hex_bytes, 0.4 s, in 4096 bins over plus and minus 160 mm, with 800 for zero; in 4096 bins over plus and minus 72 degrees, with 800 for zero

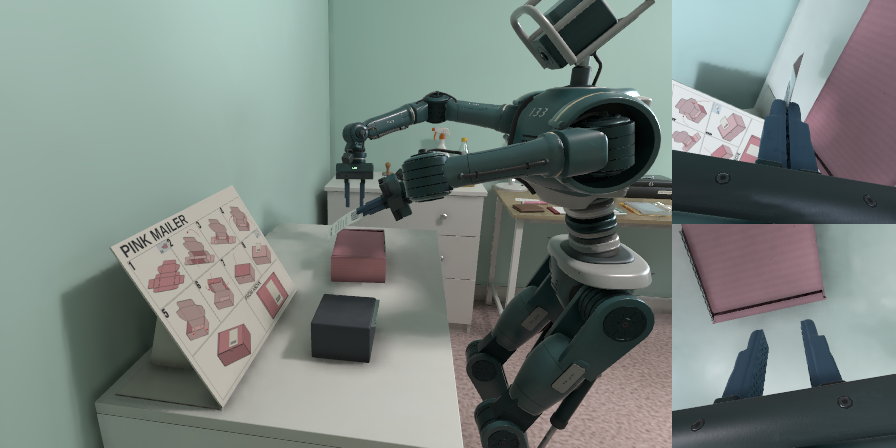R 53 335 1252, -1 98 -18, -100 0 8, 30. L 66 315 1092, -90 43 9, 44 89 12, 0. Base. Camera 483, 0 30 95, 100 1 0

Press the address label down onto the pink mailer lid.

800800800800800800B949FE8BE7548297EE8D5FF0800800800
